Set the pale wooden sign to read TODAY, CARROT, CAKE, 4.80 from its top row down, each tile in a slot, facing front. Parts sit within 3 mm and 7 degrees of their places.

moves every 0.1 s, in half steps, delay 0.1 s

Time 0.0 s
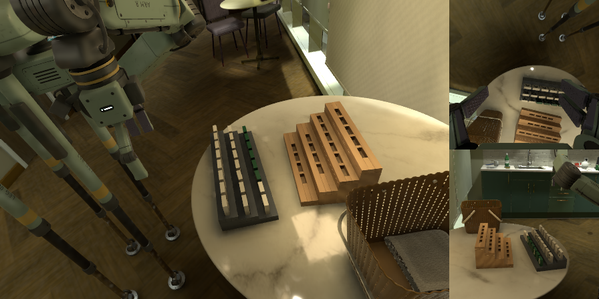C541 R449568333500600500475500597120e466535417

hold
B501497496
B504490487
B507480475
B509471465
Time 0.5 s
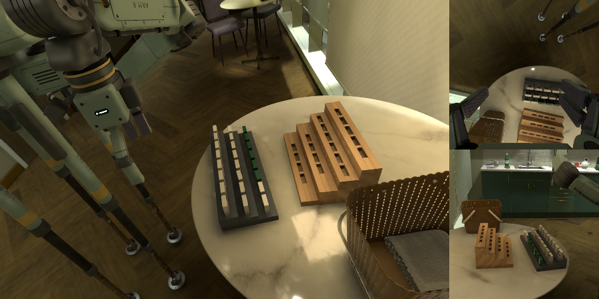C541 R448568326500600500478500598120e469535409

B510466458
B510466458
B510468460
B509474467
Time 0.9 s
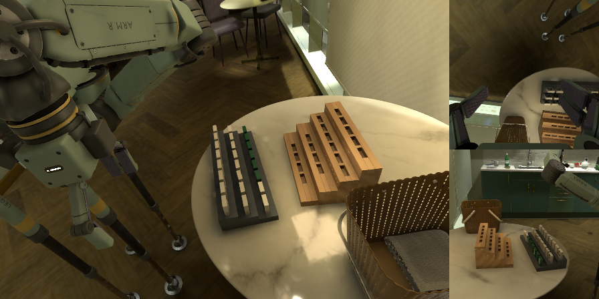C541 R445568299500600500490500600120e476535379

B506484478
B502493491
hold
hold
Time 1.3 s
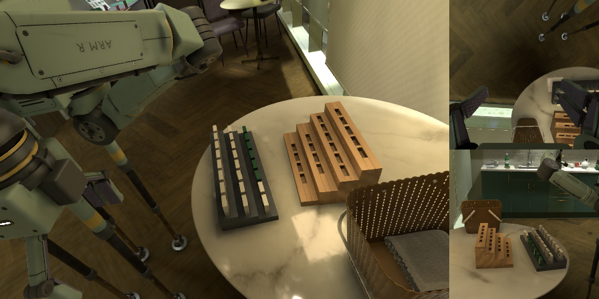C541 R443568290500600500494500600120e477535369

hold
hold
hold
hold
R511508515500490500460
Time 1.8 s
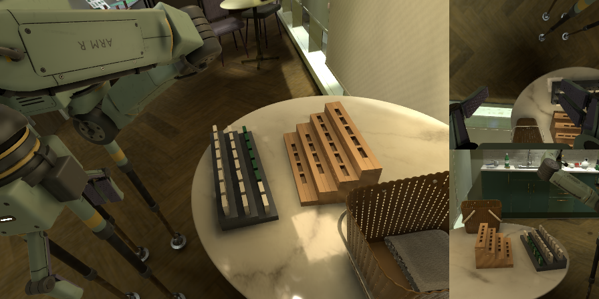C541 R443568291500600500494500600120e477535369

R524518529500480500460
R541528548500468500460
R554536565500456500500
R562540574500450500500
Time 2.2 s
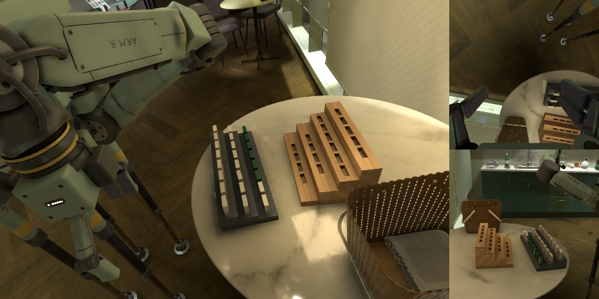C541 R451574300500600500471500596120e480537382

R564540576500450500500
R562542576502450500460
R564544576502448500460
R564542574500448500460
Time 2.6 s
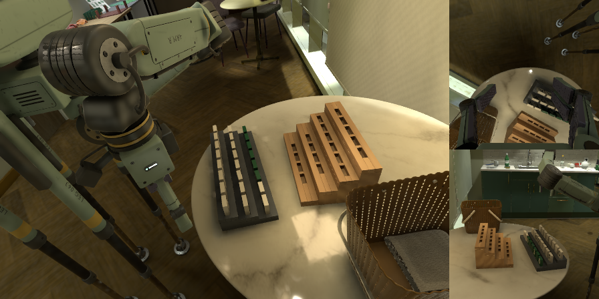C541 R465583317500600500437500578091e481541404

R562542576500448500460
R564542578502448500460
R564542576502450500460
R564542576500448500461
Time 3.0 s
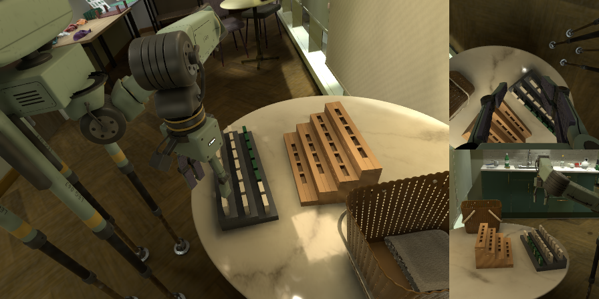C541 R479592333500600500413500549054e477545422

R562542576500450500500
R562542574500450500500
R562546574502450500500
R558556567502454500500
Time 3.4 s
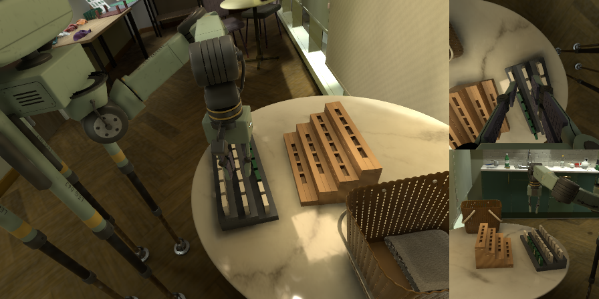C541 R492602349499600500401499512025e471549437

R549568557500462498500
R534582540500472498500
R519588525500482498500
R509574511
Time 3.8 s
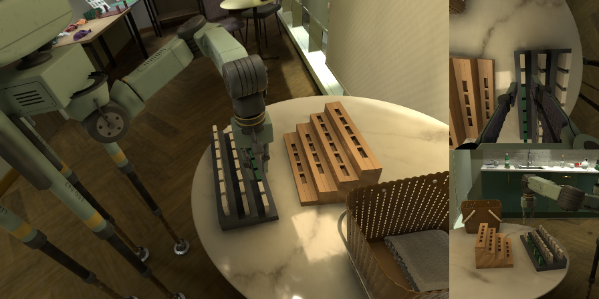C541 R500618359500600500401500490025e469557444

R504548504500498500500
R500524500
hold
hold
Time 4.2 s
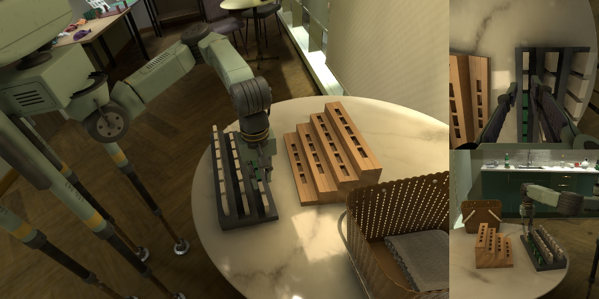C541 R500625359500600500401500489025e469560444

hold
hold
R496524502
R494546502
R496550502
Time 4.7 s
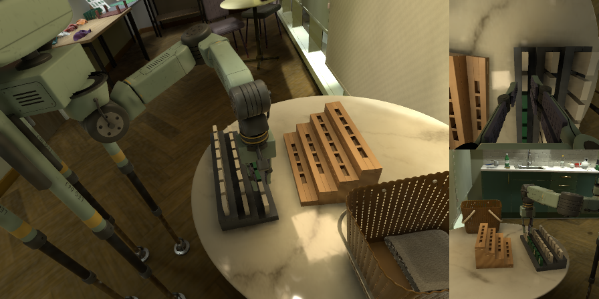C541 R500630359500600500401500489025e470562444

R498538500
R498520500
hold
hold
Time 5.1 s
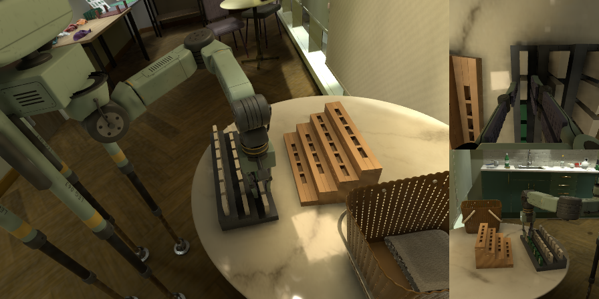C541 R499635359500600500401500489025e470564444

hold
R500500500500500500476
hold
hold
hold
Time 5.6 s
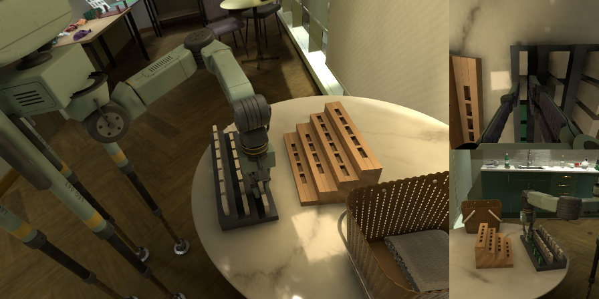C541 R499635359500600500401500489012e470564444

hold
hold
hold
hold
